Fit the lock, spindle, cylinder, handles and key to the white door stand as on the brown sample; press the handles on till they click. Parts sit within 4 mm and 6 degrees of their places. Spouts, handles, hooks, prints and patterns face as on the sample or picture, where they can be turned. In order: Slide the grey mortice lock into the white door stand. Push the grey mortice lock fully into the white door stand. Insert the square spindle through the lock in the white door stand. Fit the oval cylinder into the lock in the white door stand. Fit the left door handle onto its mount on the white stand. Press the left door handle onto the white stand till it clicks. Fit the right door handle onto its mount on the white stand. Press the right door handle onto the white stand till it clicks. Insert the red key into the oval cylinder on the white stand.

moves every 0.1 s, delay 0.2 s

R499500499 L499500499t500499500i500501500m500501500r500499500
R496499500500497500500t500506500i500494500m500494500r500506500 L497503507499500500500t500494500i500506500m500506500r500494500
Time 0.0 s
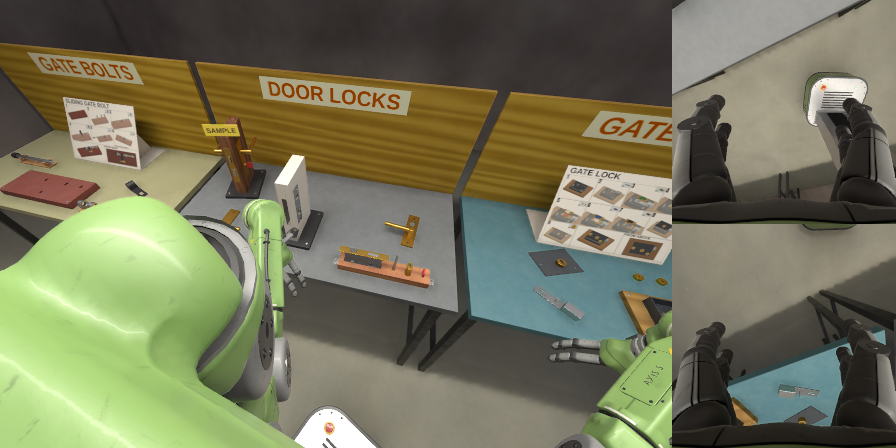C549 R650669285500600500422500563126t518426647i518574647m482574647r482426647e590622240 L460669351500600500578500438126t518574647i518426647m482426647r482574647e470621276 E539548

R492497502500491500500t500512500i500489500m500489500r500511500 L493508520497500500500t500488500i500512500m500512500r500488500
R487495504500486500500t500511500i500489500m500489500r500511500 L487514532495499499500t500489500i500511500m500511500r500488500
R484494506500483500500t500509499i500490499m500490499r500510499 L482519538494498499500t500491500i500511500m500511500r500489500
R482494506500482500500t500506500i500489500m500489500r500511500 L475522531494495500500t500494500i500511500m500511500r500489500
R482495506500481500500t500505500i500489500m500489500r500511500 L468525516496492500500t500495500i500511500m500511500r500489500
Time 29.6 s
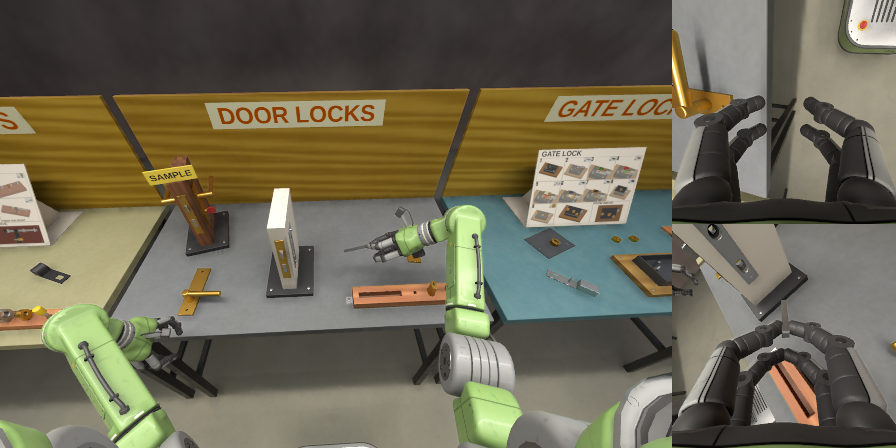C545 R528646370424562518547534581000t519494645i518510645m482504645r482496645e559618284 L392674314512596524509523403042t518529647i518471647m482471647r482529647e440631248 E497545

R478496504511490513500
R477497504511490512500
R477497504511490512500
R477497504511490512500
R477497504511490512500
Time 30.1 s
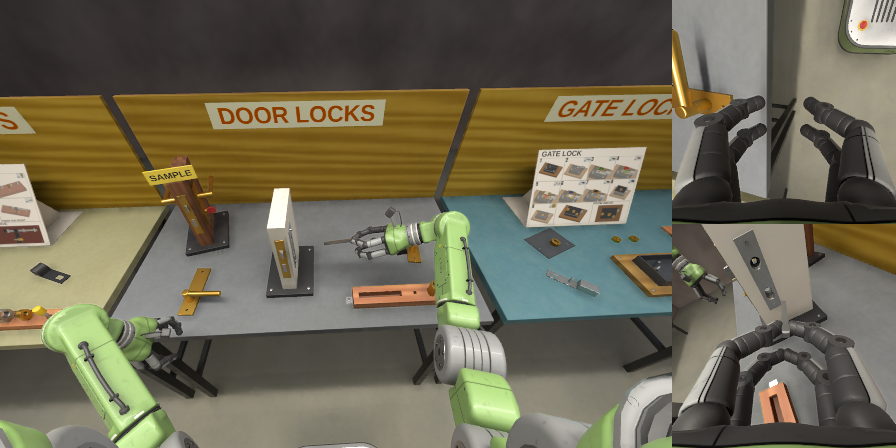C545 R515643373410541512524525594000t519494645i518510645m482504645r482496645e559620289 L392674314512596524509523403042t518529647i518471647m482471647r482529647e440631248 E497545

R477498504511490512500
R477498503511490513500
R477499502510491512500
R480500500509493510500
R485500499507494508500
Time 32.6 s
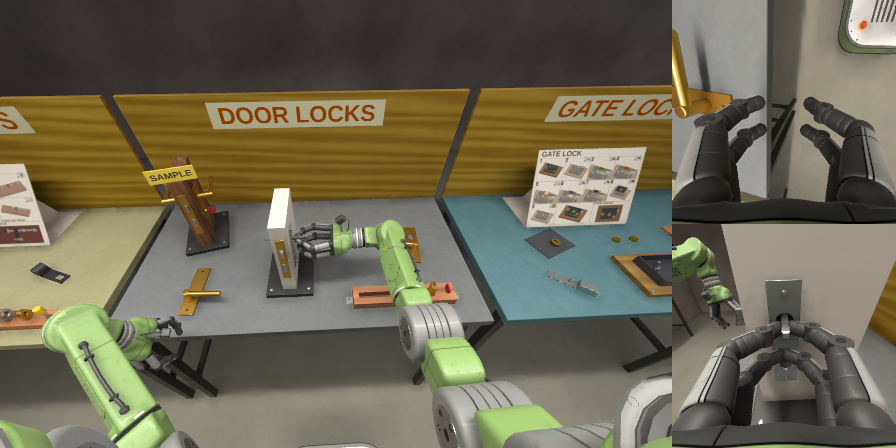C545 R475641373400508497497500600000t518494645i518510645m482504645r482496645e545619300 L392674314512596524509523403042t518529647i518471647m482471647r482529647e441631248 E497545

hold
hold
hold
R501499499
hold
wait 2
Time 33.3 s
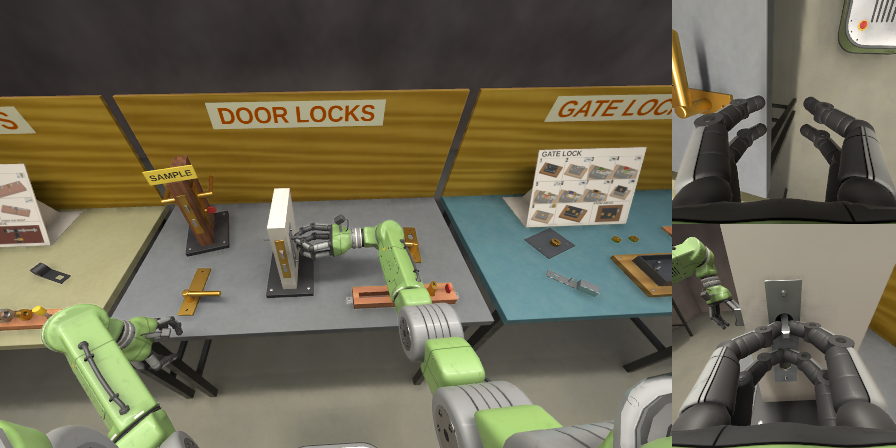C545 R475641373400508498498500600000t518494645i518510645m482504645r482496645e545619300 L392674314512596524509523403042t518529647i518471647m482471647r482529647e441631248 E497545

Rt500521488i500468481m500470480r500530480
Rt501500500i500499500m500499500r500501500
Rt500499500i500501500m500501500r500499500
Rt500499500i500501500
Rt500499499i500501499m500501499r500499499
Rt500498499i500501499m500501499r500499499
Rt500490500i500509500m500511500r500490500
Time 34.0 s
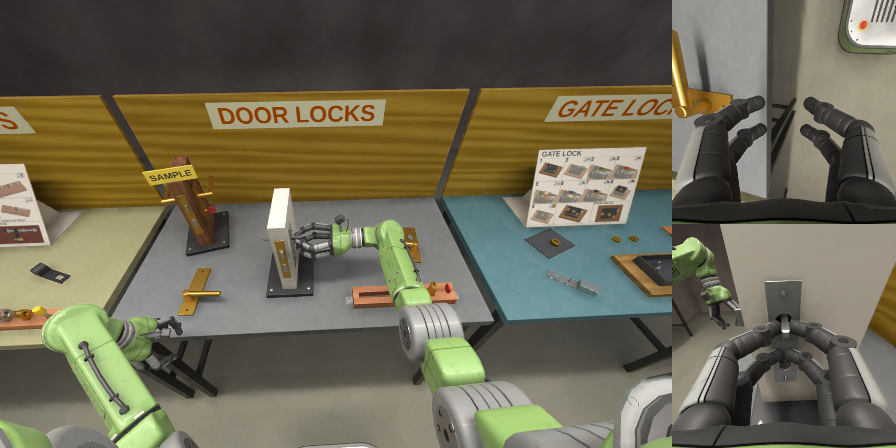C545 R475641373400508498498500600006t518491646i518513646m482507646r482493645e545619300 L392674314512596524509523403042t518529647i518471647m482471647r482529647e441631248 E497545

Rt500484501i500515501m500517501r500483501
Rt500487501i500512501m500516501
Rt500493501i500506501m500510501r500490501
Rr500495501
hold
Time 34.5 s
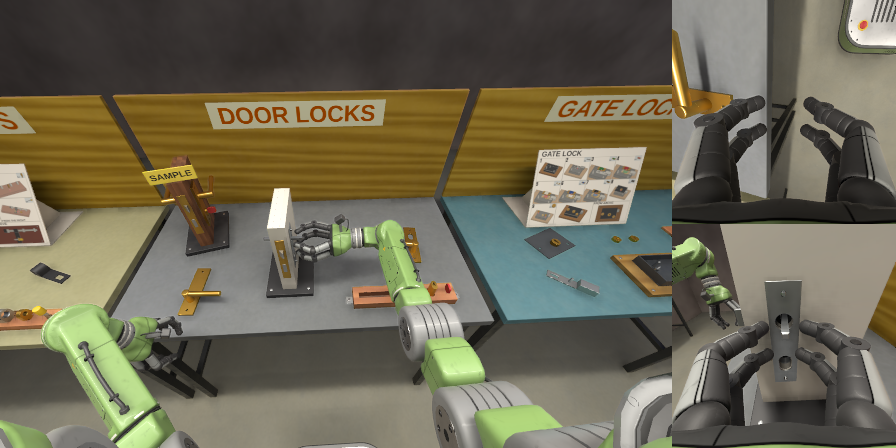C545 R475641373400508498498500600035t518475646i518526646m482523646r482478646e545619300 L392674314512596524509523403042t518529647i518471647m482471647r482529647e441631248 E497545

hold
Rm500501500
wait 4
R508500499
R521500500500500499500
R531500500497502496500
R534500499492505492500
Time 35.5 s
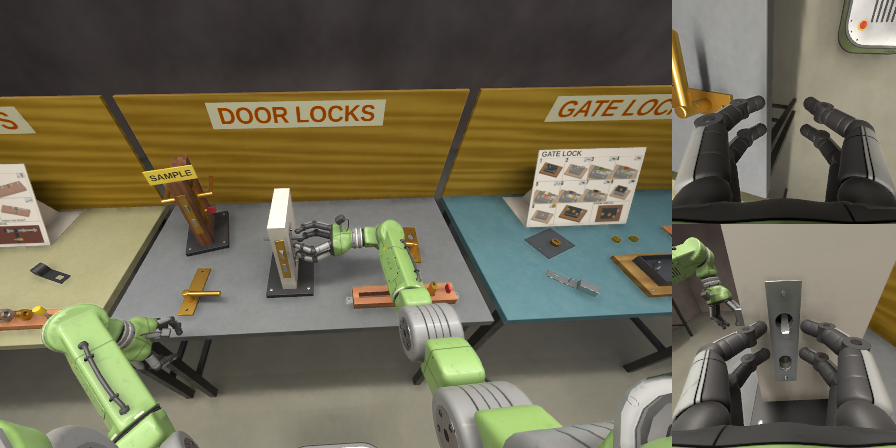C545 R476641373400508498498500600036t518474647i518526647m482526646r482474647e545620300 L392674314512596524509523403042t518529647i518471647m482471647r482529647e441631248 E497545

R534501498489508489500
R534502497489509488500
R534504497489508488500
R533506497489508488500
R533507497489508488500
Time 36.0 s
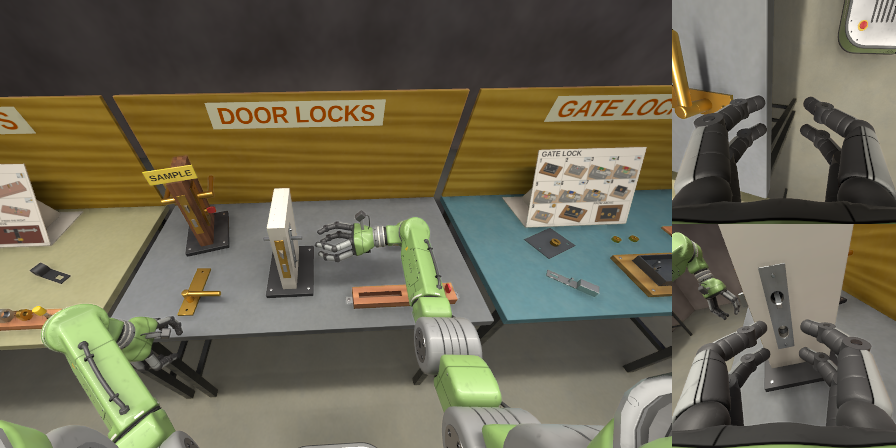C545 R493642374403523506509513599036t518474647i518526647m482526646r482474647e552621293 L392674314512596524509523403042t518529647i518471647m482471647r482529647e440631248 E497545

R533507496489509488500
R532507495488509488500
R531507495488509488500
R532507496489508488500
R531507495489508488500
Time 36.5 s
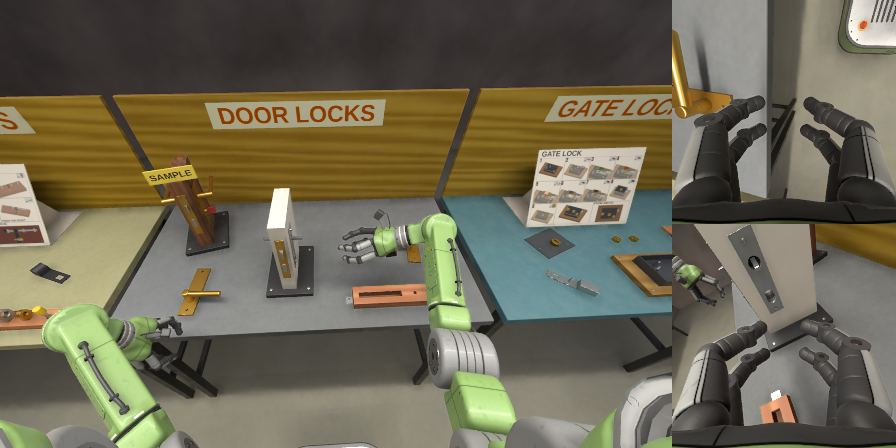C545 R513646372413548514531531590036t518474647i518526647m482526646r482474647e557620287 L392674314512596524509523403042t518529647i518471647m482471647r482529647e440631248 E497545

R531507495489509488500
R531507494489509487500
R531507493489509487500
R530506493489509487500
R529506493489509488500
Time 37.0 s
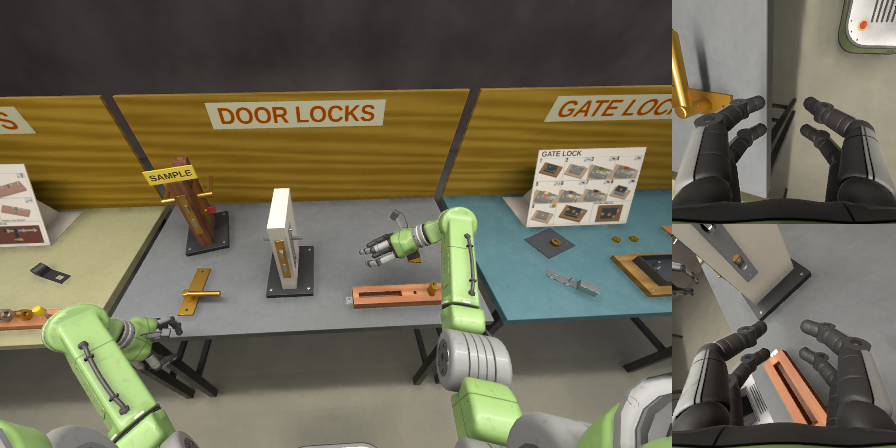C545 R528650370427566515551538578036t518474647i518526647m482526646r482474647e559617286 L392674314512596524509523403042t518529647i518471647m482471647r482529647e440631248 E497545

R530506493490509488500
R530506492490509487500e502497502
R529505491489509487500
R529504490489510487500
R529504490490510487500
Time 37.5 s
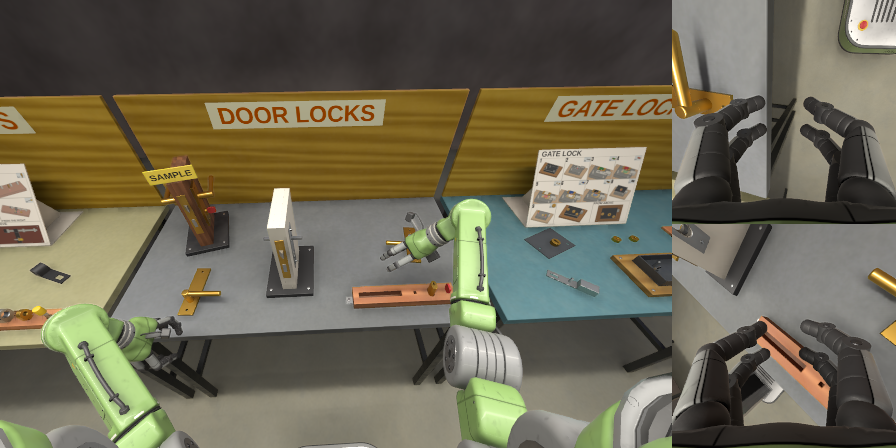C545 R545654367446583512571538560036t518474647i518526647m482526646r482474647e561614286 L392674314512596524509523403042t518529647i518471647m482471647r482529647e440631248 E497545

R528504489490510487500
R527504489490509488500
R526503488490509488500
R525503487490510487500
R523502487490510487500
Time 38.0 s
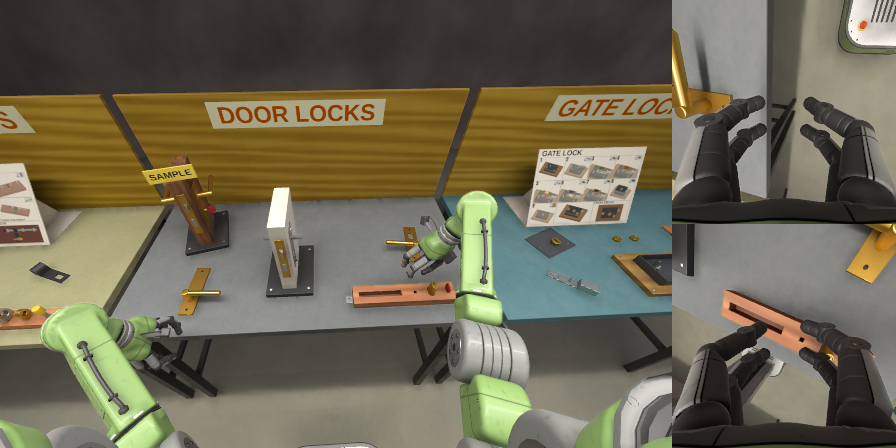C545 R560656361468595502588529539036t518474647i518526647m482526646r482474647e561610287 L392674314512596524509523403042t518529647i518471647m482471647r482529647e440631249 E497545

R521503487490510487500
R519504489490510487500
R516506490490510487500
R510507492491509489500
R504507496492507491500
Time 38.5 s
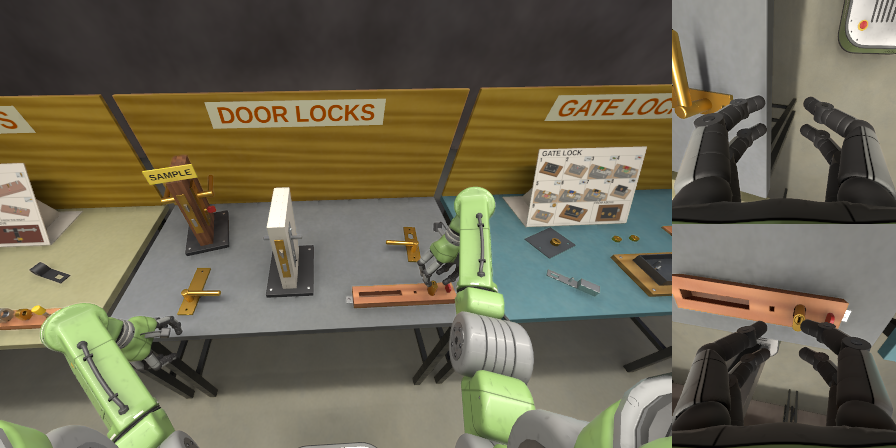C545 R573658355489599488598513517036t518474647i518526647m482526646r482474647e561606288 L392674314512596524509523403042t518529647i518471647m482471647r482529647e440631249 E497545

R501506498495505494500
R500503499498502497500
R500501499
hold
hold
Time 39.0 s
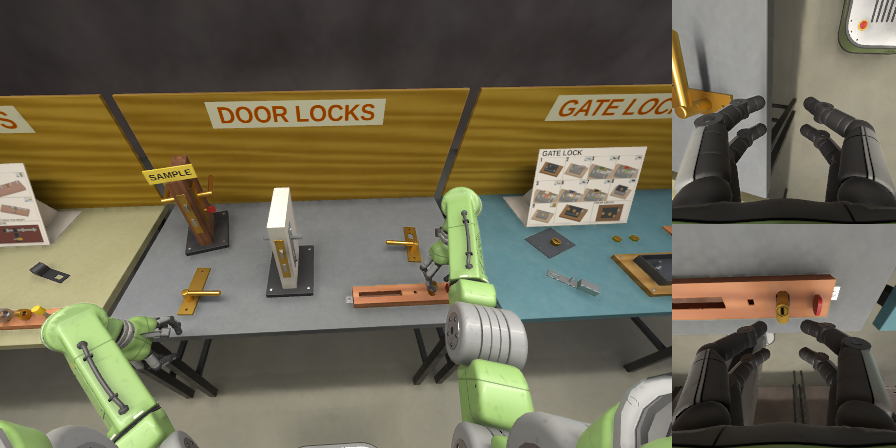C545 R576661352501597477600500505036t518474647i518526647m482526646r482474647e560604291 L392674314512596524509523403042t518529647i518471647m482471647r482529647e440630248 E497545

R500508499t500505500i500495500m500495500r500505500
R499517499501500500500
R499520499t500505500i500495500m500495500r500505500
R500517499t500505500i500495500m500495500r500505500
R500511499t500505500i500495500m500495500r500505500
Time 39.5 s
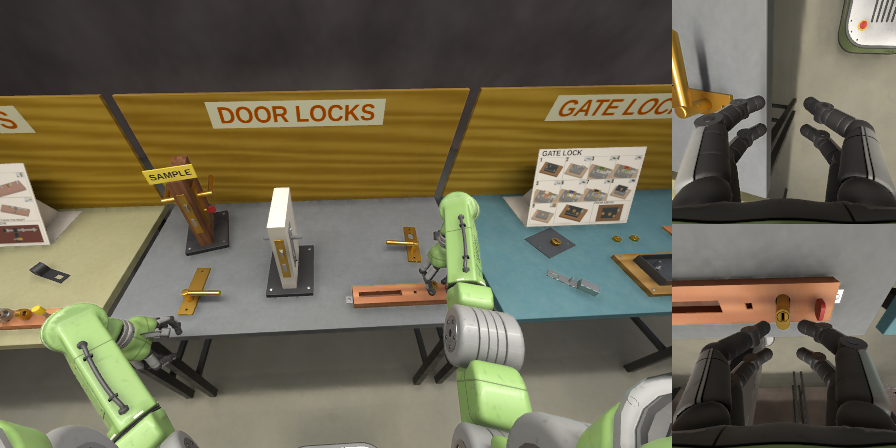C545 R576665353501597478600500505028t518478647i518522647m482522646r482478647e560606291 L392674314512596524509523403042t518529647i518471647m482471647r482529647e440630248 E497545

Rt500505500i500495500m500495500r500505500
Rt500505500i500495500m500495500r500506500
Rt500505500i500495500m500495500r500505500
Rt501500500i500498500m500495500r500506500
Rt500499500i500500499m500495500r500506500
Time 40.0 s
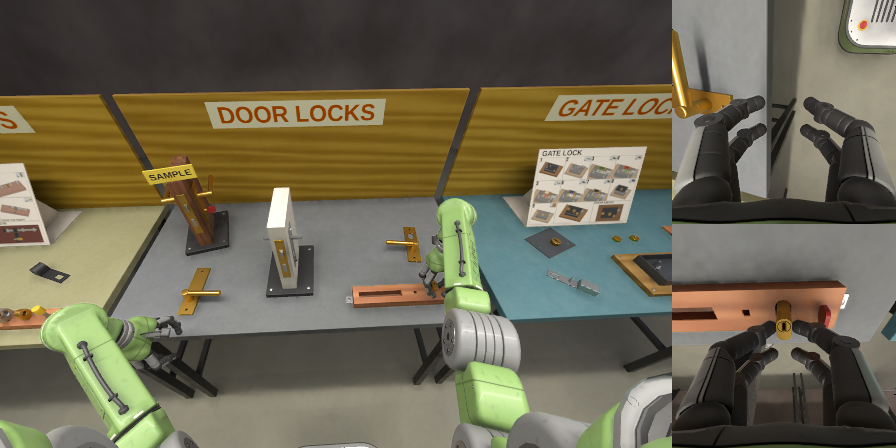C545 R576669353501598478600500506015t518485647i518516647m482515647r482486647e560609291 L392674314512596524509523403042t518529647i518471647m482471647r482529647e440631248 E497545

Rm500495500r500506499
Rm500495500r500506500
Rm500495500
Rt500502499i500499500m500499499r500501499
Rt500519491i500475488m500476486r500523485
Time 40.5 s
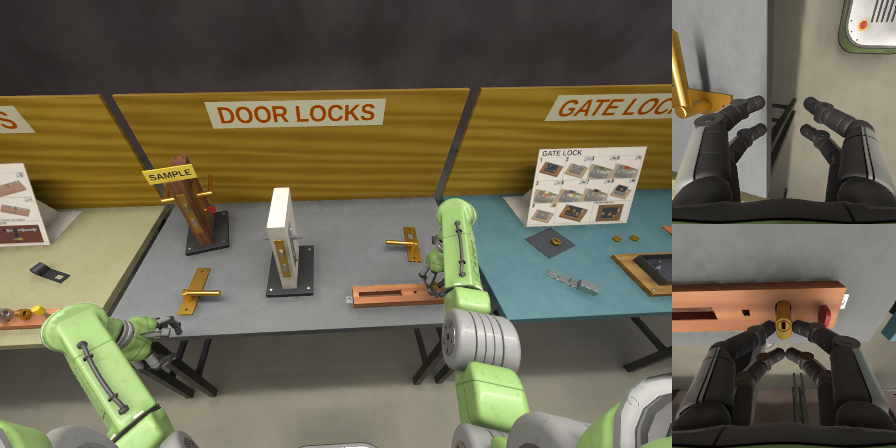C545 R576669353501598478600500506016t518484647i518516646m482508647r482494647e560609291 L392674314512596524509523403042t518529647i518471647m482471647r482529647e440630248 E497545

Rt500534480i500456470m500458466r500542465
Rt500541468i500447452m500450448r500549448
Rt500540470i500448453m500451450r500548450
Rr500548450
Ri500447453
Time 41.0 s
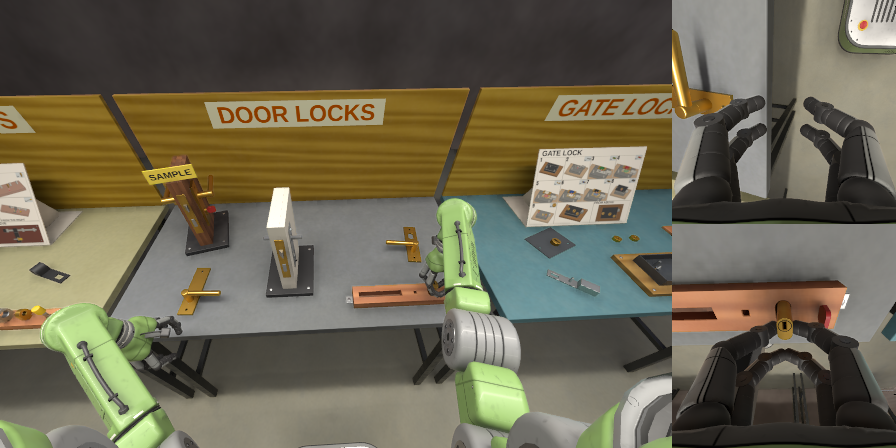C545 R576669352501598478600500506009t518489645i518514645m482505645r482497644e560609291 L392674314512596524509523403042t518529647i518471647m482471647r482529647e440630248 E497545

hold
R500497499
R500488499
R500477500501500500500
R498471505504498499500
R493471511507496499500
R483481518510493499500
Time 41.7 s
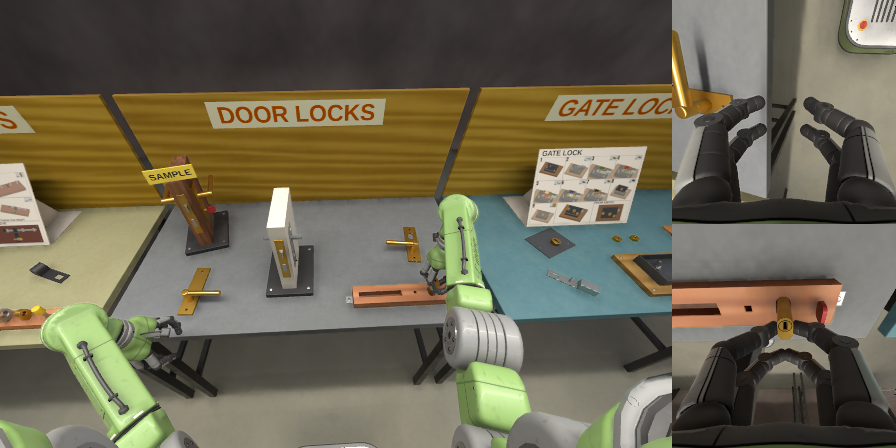C545 R576664353501598478600500506009t518489645i518514645m482505645r482497644e560606291 L392674313512596524509523403042t518529647i518471647m482471647r482529647e440630248 E497545

R474492523513492499500
R466497519514492499500
R462496511515491499500
R461495505516491499500
R463494501515493500500
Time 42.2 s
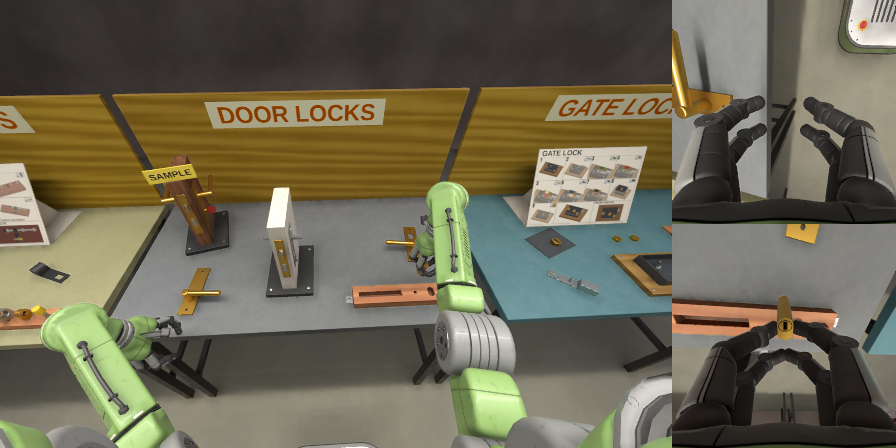C545 R566656362505600497598496517009t518489645i518514645m482505645r482497644e555607288 L392674313512596524509523403042t518529647i518471647m482471647r482529647e440630248 E497545

R470496500512494500500e490517481 Le500499500
R478499501509496500500
R488501501505498500500
hold
hold
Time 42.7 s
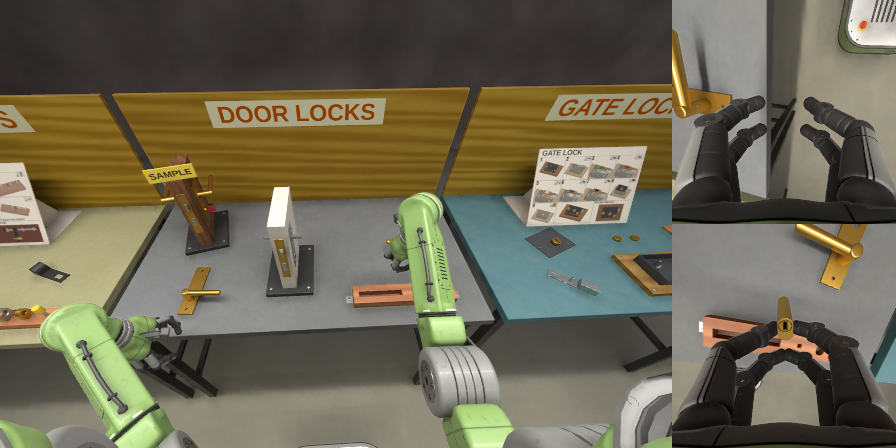C545 R549653365505598522596489527009t518489645i518514645m482505645r482497644e549615278 L392673314512596524509523403042t518529647i518471647m482471647r482529647e441630249 E497545

hold
B504498500
B514493500
B526487500
Rt500538472i500447452 B534483501
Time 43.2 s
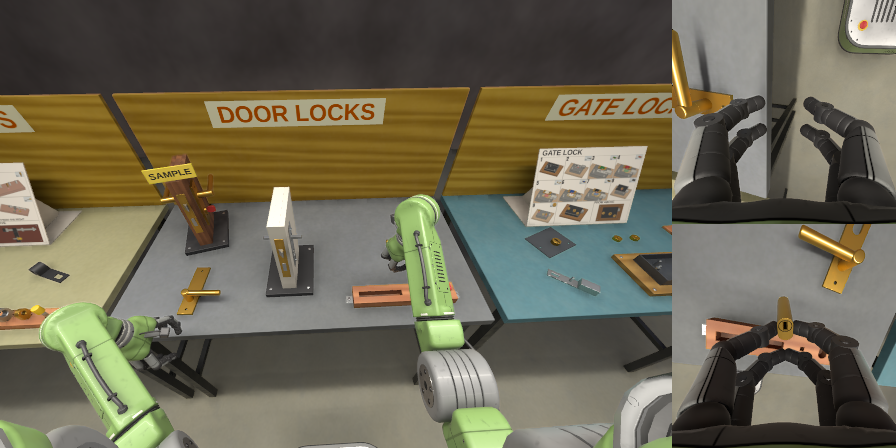C545 R548654365505597523595489527009t518489645i518514645m482505645r482497644e549616278 L392673314512596524509523403042t518529647i518471647m482471647r482529647e441630249 E497545

B533483501
B524488500
hold
hold
hold
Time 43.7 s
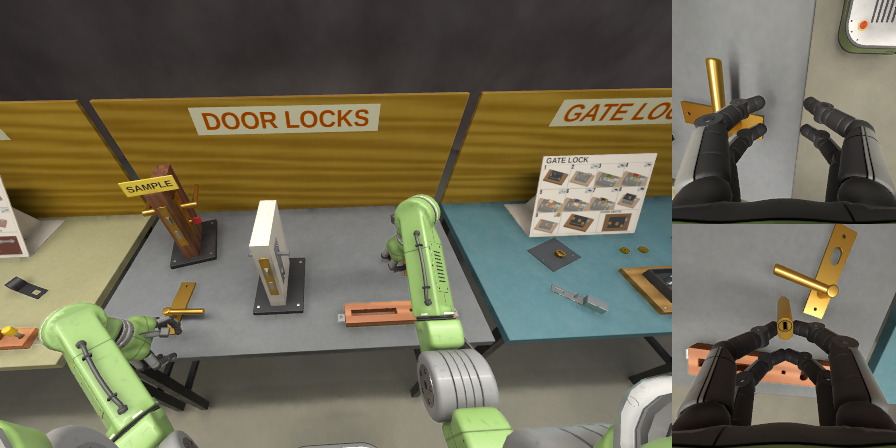C546 R547655364505597522596489527009t518489645i518514645m482505645r482497644e547616275 L391673312511597523509522403042t518529647i518471647m482471647r482529647e439629246 E497545

L499500497501500500500
hold
L502501504
hold
hold
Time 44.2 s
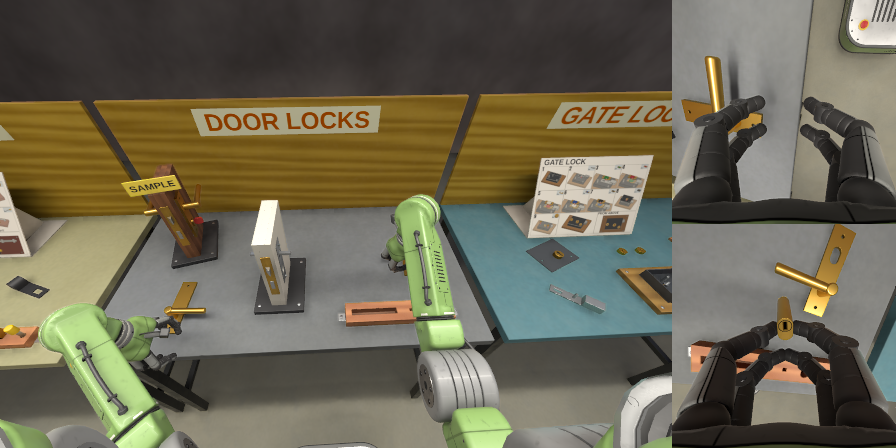C545 R548654365505597523596489527009t518489645i518514645m482505645r482497644e549616278 L392673314512596524509523403042t518529647i518471647m482471647r482529647e441630249 E497545

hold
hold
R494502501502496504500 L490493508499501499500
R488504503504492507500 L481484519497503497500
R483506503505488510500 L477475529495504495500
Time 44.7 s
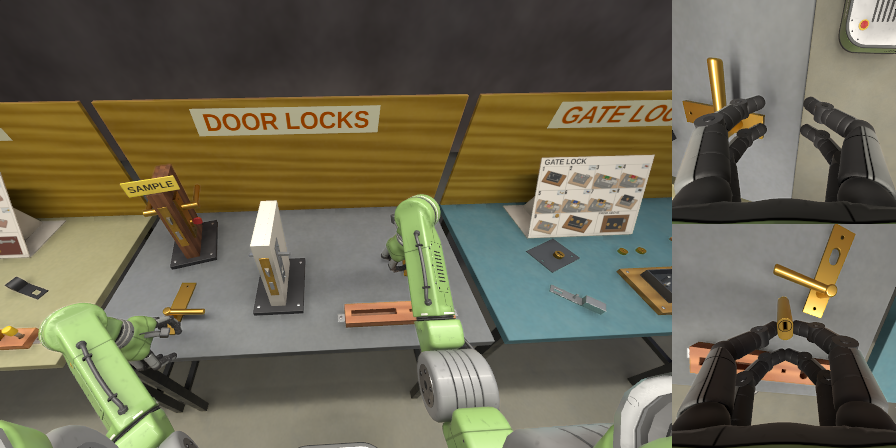C545 R548654365505597523596489527009t518489645i518514645m482505645r482497644e549616278 L392673314512596524509523403042t518529647i518471647m482471647r482529647e441630249 E497545

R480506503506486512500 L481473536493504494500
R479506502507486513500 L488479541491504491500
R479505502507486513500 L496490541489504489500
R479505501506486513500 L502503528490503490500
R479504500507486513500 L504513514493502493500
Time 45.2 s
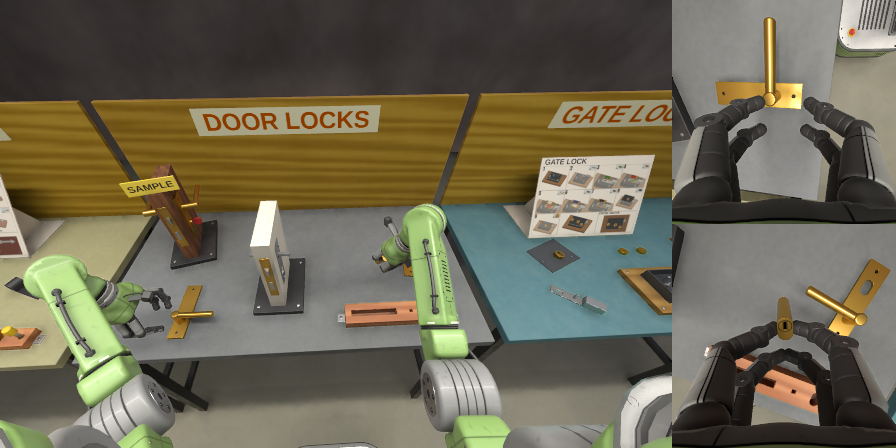C545 R538656367482594530589502546009t518489645i518514645m482505645r482497644e550619274 L383662329523596513504512401042t518529647i518471647m482471647r482529647e422616268 E497545

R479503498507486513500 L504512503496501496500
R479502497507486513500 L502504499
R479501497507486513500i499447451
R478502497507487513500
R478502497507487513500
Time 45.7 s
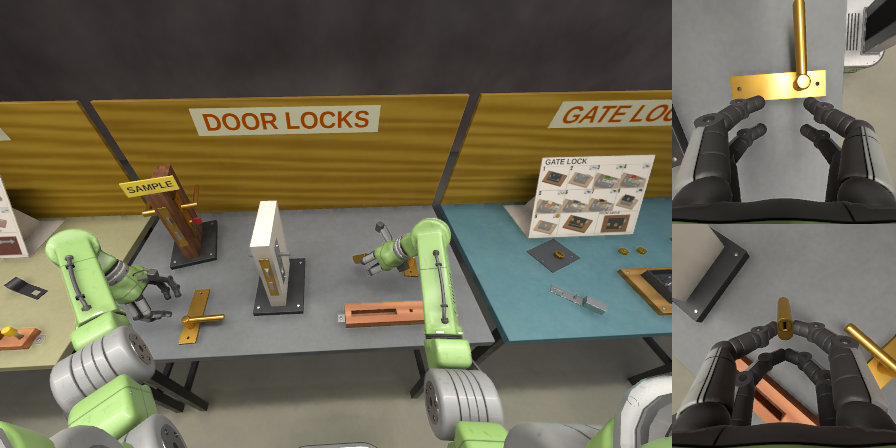C545 R525658367454583532572514568009t518489645i518514645m482505645r482497644e552623272 L384665337535594500501499400042t518529647i518471647m482471647r482529647e414608280 E497545

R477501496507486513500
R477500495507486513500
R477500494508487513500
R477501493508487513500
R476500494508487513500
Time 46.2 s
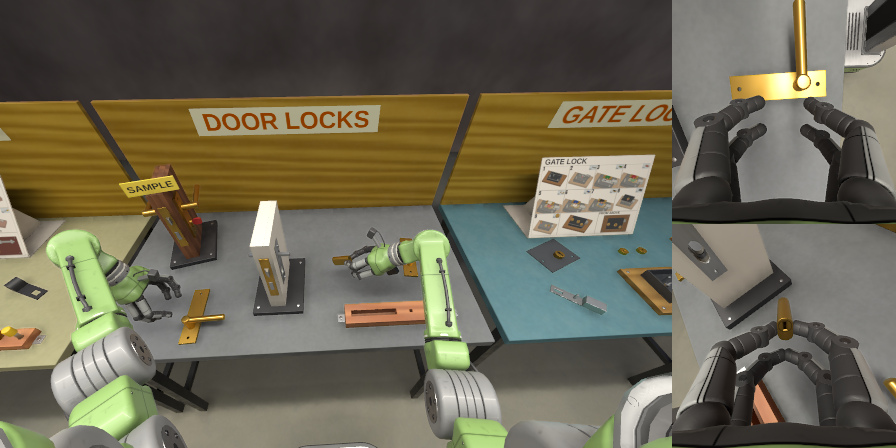C545 R512658366429565526548518586009t518489645i518514645m482505645r482497644e552626273 L384665337534594500501500400042t518529647i518471647m482471647r482529647e414608280 E497545

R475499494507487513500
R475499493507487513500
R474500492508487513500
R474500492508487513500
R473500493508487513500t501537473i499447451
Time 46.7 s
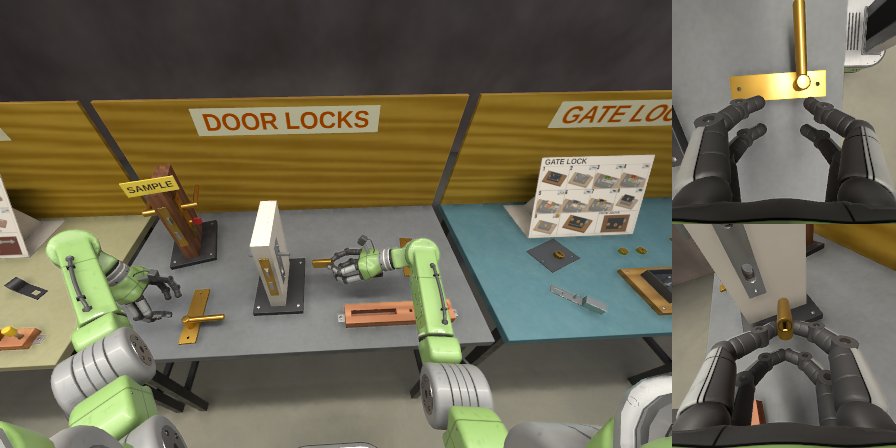C545 R499658363411544514523514596009t518489645i518514645m482505645r482497644e552628276 L384665337534594500501500400042t518529647i518471647m482471647r482529647e414608279 E497545

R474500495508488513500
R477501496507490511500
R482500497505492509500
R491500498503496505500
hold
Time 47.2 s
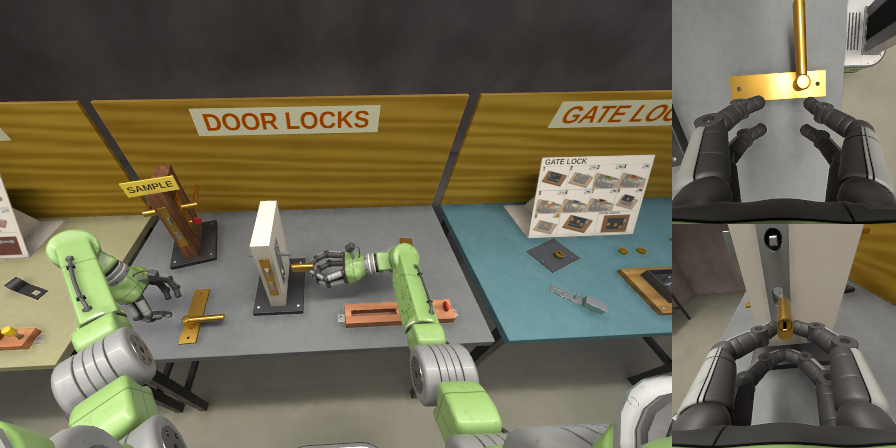C545 R484658359402522498499503600009t519489645i518514645m482505645r482497644e549628285 L384665337534594500501500400042t518529647i518471647m482471647r482529647e414608279 E497545

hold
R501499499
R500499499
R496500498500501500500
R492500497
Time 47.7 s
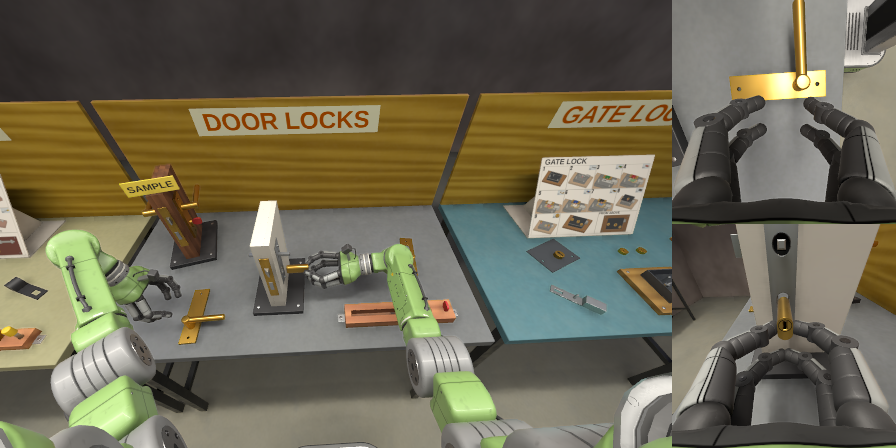C545 R482658359402518495495500600009t519489645i518514645m482505645r482497644e548628288 L384665337534594500501500400042t518529647i518471647m482471647r482529647e414608280 E497545

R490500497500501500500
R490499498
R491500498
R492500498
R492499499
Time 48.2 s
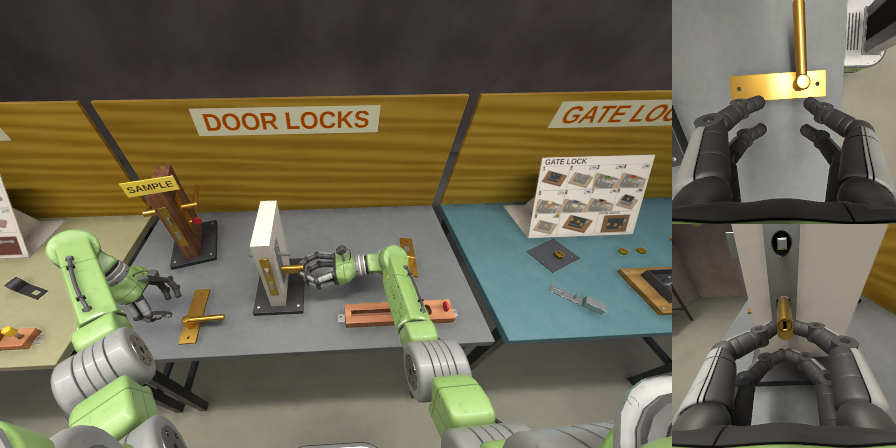C545 R478658358402518496496500600009t519489645i518514645m482505645r482497644e546628286 L384665337534594500501500400042t518529647i518471647m482471647r482529647e414608280 E497545

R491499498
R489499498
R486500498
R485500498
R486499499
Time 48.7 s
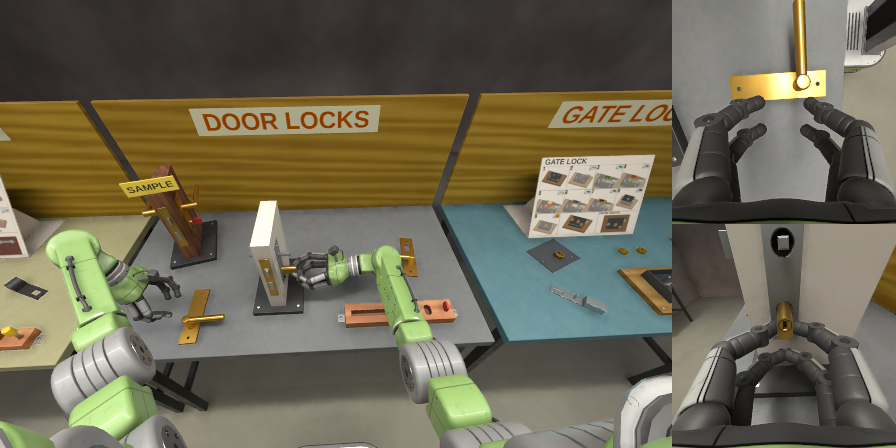C545 R473658358402518496496500600009t519489645i518514645m482505645r482497644e545628286 L384665337534594500501500400042t518529647i518471647m482471647r482529647e414608279 E497545

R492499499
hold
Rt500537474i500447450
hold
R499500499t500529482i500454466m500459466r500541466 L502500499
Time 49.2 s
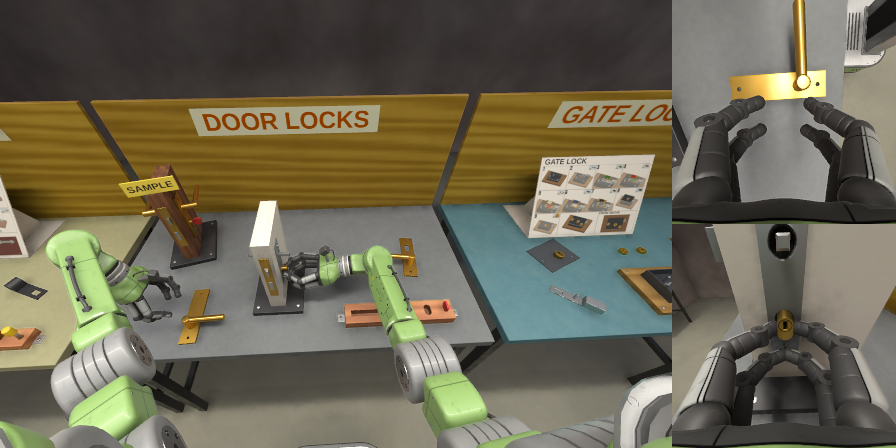C545 R467658358402518496496500600009t519489645i518514645m482505645r482497644e542628286 L384665337534594500501500400042t518529647i518471647m482471647r482529647e414608279 E497545

Rt500511495i500481492m500483491r500517491 L510497498499498500500
Rt500499500i500500501m500500501r500500501 L520494496498496499500
R498500498t500499500i500501500m500501500r500499500 L528492489499495499500
Rt500499500i500502500m500501499r500499499 L531493482500495500500
Rt500499500i500502500m500501499r500499499 L526500483501496501500
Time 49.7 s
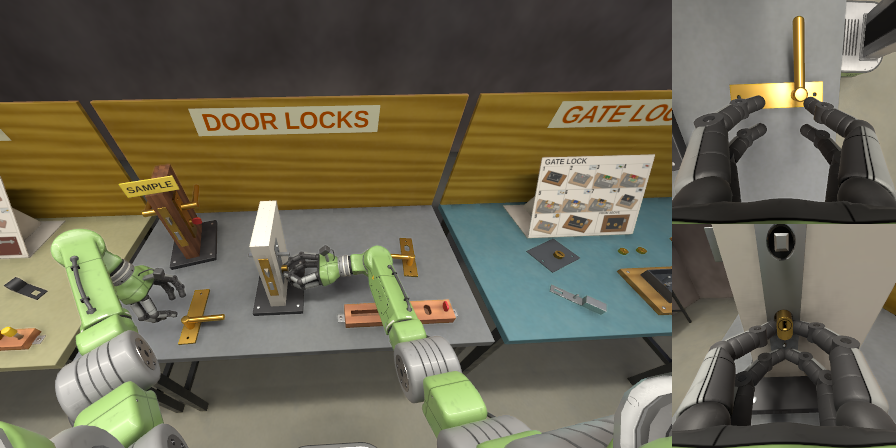C545 R467658358402518496496500600013t519487645i518515646m482507646r482495646e542628286 L390664336535594500505498400042t518529647i518471647m482471647r482529647e417608278 E497545

Rt500494500i500505500m500506500r500494500 L519508490501498500500
Rt500485501i500513501m500515501r500483501 L510509496501499499500
R501501499t500479501i500519501m500518501r500480501
R513501499500501498500i500520501m500515501r500484501
R527500501500501495500t500496501i500510501 L500500499
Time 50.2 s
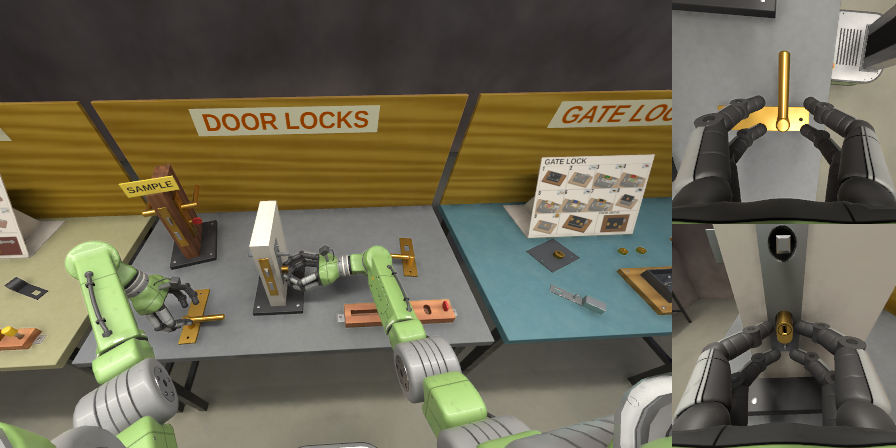C545 R467657358402517496496500600028t518477646i518521645m482517646r482484646e542628287 L400665331534594504510500401042t518529647i518471647m482471647r482529647e427612269 E497545

R541498504500501490500t500503500i500498500r500496500
R548499508500501485500t500505500i500493500
R550499512500502483500t500503500
R550499514500502483500
R549498516500502483500i500498500
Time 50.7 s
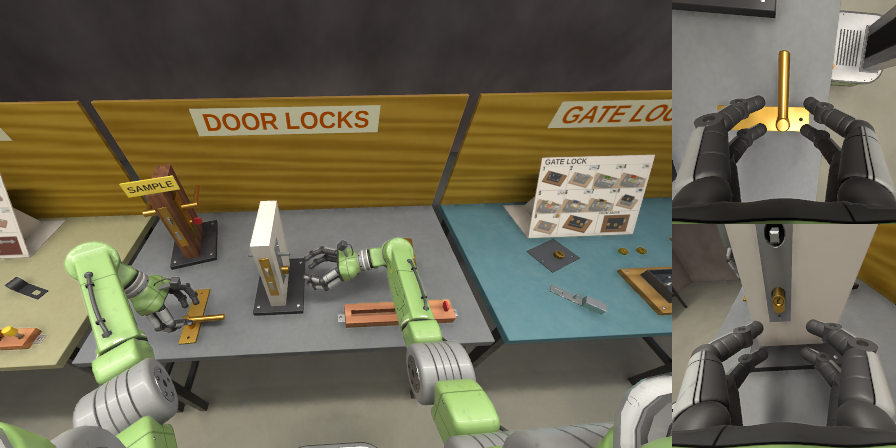C545 R485658361406533499499500600045t518470646i518532646m482528647r482472646e547627285 L400665331534594504510500401042t518529647i518471647m482471647r482529647e427612269 E497545

R549499516500501483500
R549499516500501482500
R549499516500502482500
R549499517500502483500
R548500516500502483500
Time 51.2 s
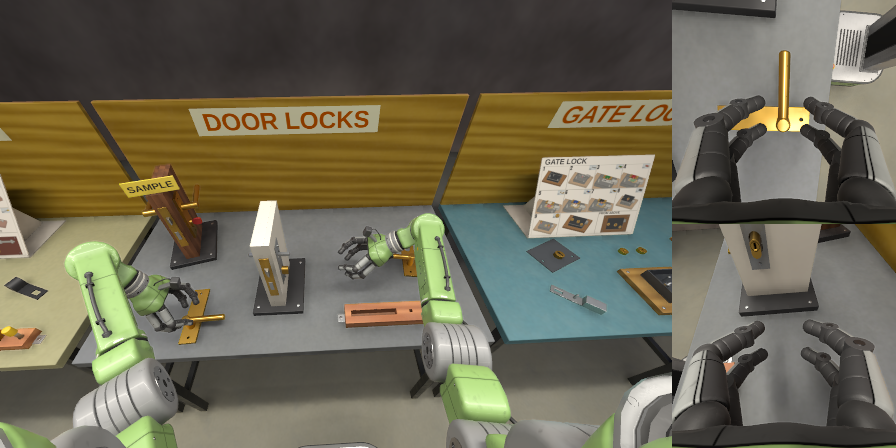C545 R511658370420560502502500600042t518471646i518529646m482529647r482472646e554621291 L400665331534594503510500401042t518529647i518471647m482471647r482529647e427612269 E497545

R548500516500502483500
R548501517500501483500
R548502517499501484500e511487520 Le500499500
R547503517499501484500
R546506516499502484500
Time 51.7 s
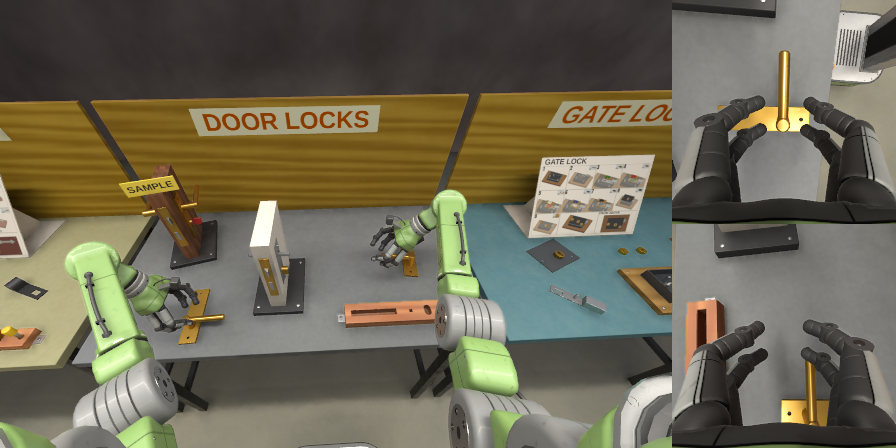C545 R537659379441581504505499600042t518471646i518529646m482529647r482472646e560612300 L400665331534594504510500401042t518529647i518471647m482471647r482529647e427612269 E497545

R544509515499501485500
R536513510499501488500
R526512506500501491500
R514508502500500495500
R504503500
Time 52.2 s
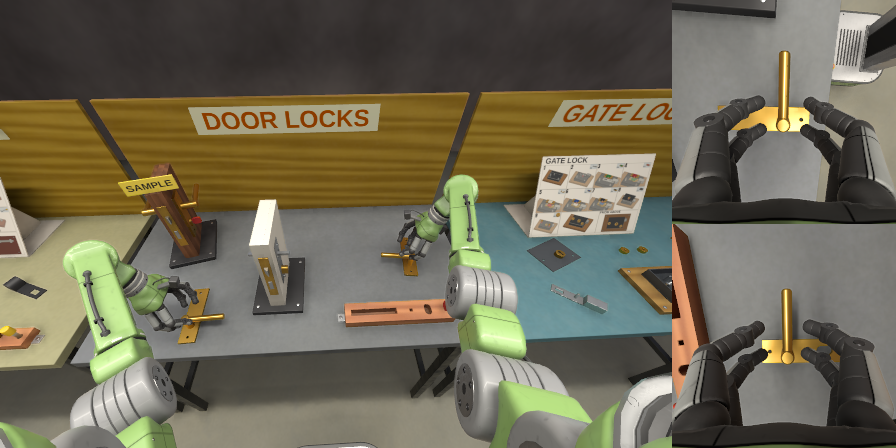C545 R561663387464593502507500600042t518471646i518529646m482529647r482472646e566604310 L400664331534594503510500401042t518529647i518471647m482471647r482529647e427611269 E497545

hold
hold
hold
hold
hold
R499500500
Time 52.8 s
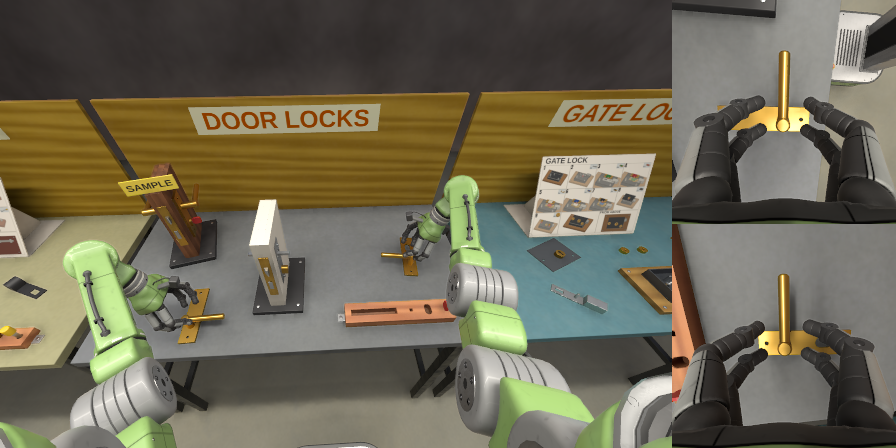C545 R562664387465594502507500600042t518471646i518529646m482529647r482472646e566604311 L400664331534594503510500401042t518529647i518471647m482471647r482529647e427611269 E497545

hold
R499500499
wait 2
L500511499t500495500i500505500m500505500r500495500
L500522500
L499527500t500495500i500505500m500505500r500495500
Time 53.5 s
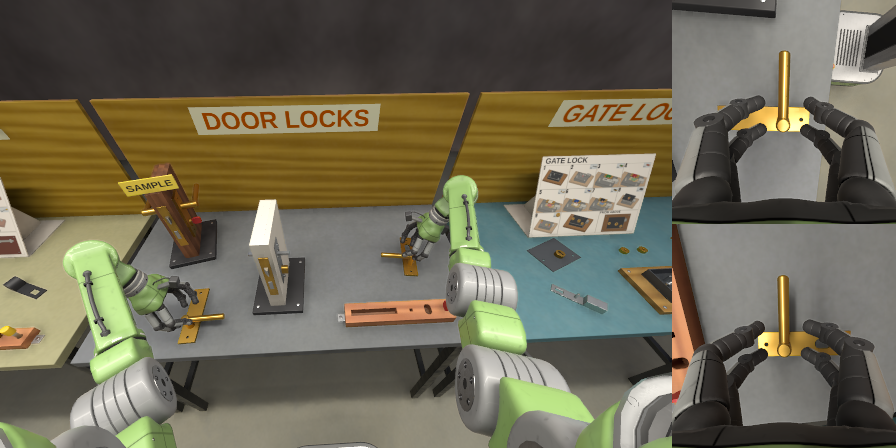C545 R562664387465594502507500600042t518471646i518529646m482529647r482472646e566604311 L400664331534594503510500401042t518529647i518471647m482471647r482529647e427611269 E497545

L499524500t500495500i500505500m500505500r500495500
L500515499t500495500i500505500m500505500r500495500
Lt500495500i500505500m500505500r500495500
Lt500495500i500505500m500505500r500495500
Lt500495500i500505500m500505500r500495500
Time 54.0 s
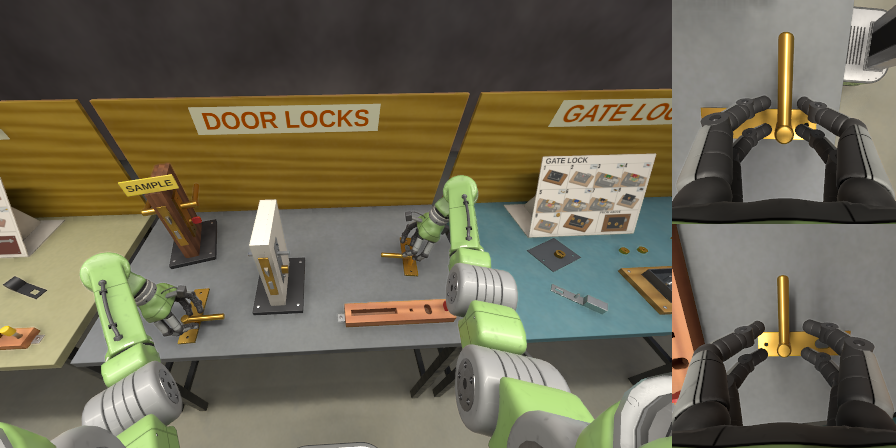C545 R562664387465594502507500600042t518471646i518529646m482529647r482472646e566604310 L400675331535594503510500401027t518521647i518478647m482478647r482521647e427616269 E497545

Lt500495500i500505500m500505500r500495500
Lt500495500i500505500m500500499r500500499
Lt500501500i500505500
Lt500491496i500511495m500513495r500486495
Lt500474486i500534479m500537480r500463480
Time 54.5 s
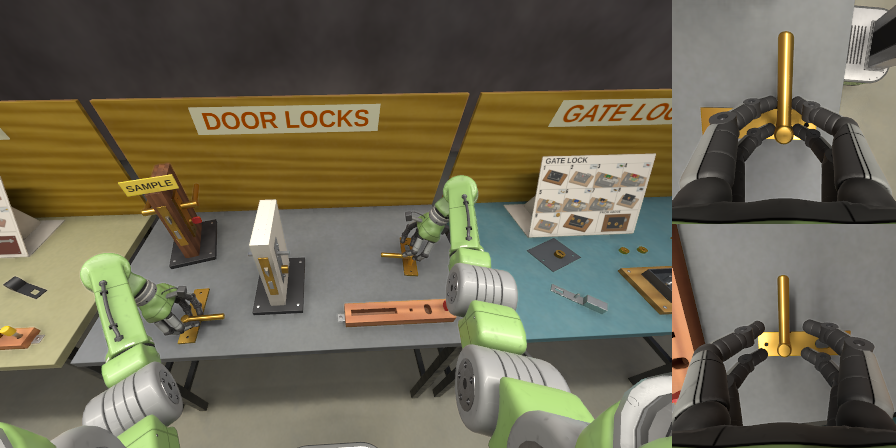C545 R562664387465594502507500600042t518471646i518529646m482529647r482472646e566604311 L400675331534594503510500401014t518514647i518485647m482482647r482518647e427616269 E497545

Lt500461473i500549459m500551461r500448460
Lt500459468i500552452m500554453r500445452
Lt500460469r500446453
Lt500461470m500554453
L500500499
